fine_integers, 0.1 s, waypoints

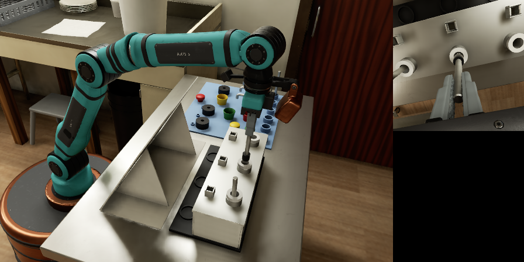R 849 -166 253, 0 0 -100, 2 100 0, 11. Base. Camera 913 -887 748, -23 78 -58, 95 31 3
84920,-16649,25306,-272,-31395,30,1090,0,0,0

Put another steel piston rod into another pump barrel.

84775,-16632,24107,-272,-31398,37,0,-10,72,6
